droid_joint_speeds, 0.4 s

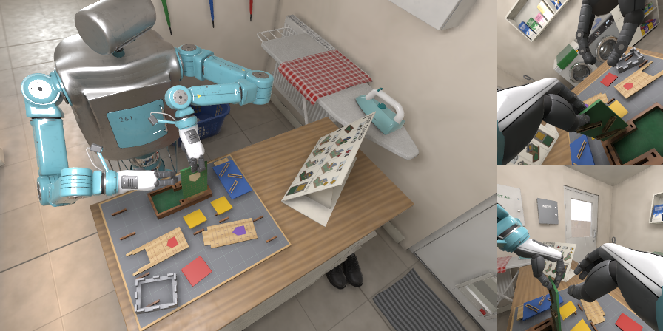R joints 53 16 -18 106 80 -77 21, 479 -13 1134, -27 74 -62, 74 57 36, 24, tips 15 27 124, 21 67 125, 5 66 125. L joints 104 31 -81 127 61 -101 94, 451 82 1079, 8 -1 -100, -100 -6 -8, 0, tips 15 -38 124, 21 -52 126, 5 -54 125. Torso joints 294. Base. Camera 954 -114 1814, -47 39 -79, 51 85 12

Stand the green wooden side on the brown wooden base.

[0.00, 0.00, 0.00, 0.00, 0.00, 0.00, 0.00, 0.75, 0.000, 0.000, 0.000, 0.000, 0.000, 0.000, 0.000, 0.000, 0.000, -0.01, 0.00, -0.01, 0.01, -0.01, 0.00, 0.01, 1.00, 0.000, 0.000, 0.000, 0.000, 0.000, 0.000, 0.000, 0.000, 0.000, 0.000, 0.000, 0.000, 0.000]
